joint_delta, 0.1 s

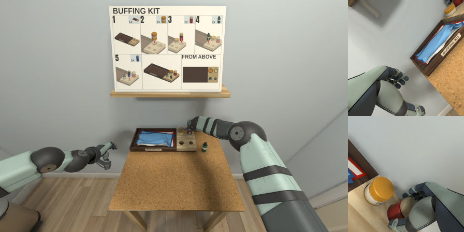R joints 107 1 32 61 27 4 -16, 711 -102 65, 16 -1 -99, 99 -1 16, 51, tips 12 7 105, 18 70 105, 3 71 106, -11 70 102. L joints 142 75 35 129 45 28 -48, 476 310 123, 18 -1 -98, -98 1 -18, 60, tips 13 -3 105, 18 -75 106, 3 -75 106, -11 -75 102. Torso joints 668. Base. Head 0 38. Camera 141 2 633, 79 0 -62, 0 -100 0

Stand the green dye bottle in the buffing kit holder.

R510504501508501497500499t500500500i499500500m500500500r500501500 L500500500500500500500499t500499500i500500500m500500500r500500500 B500500500 E499501
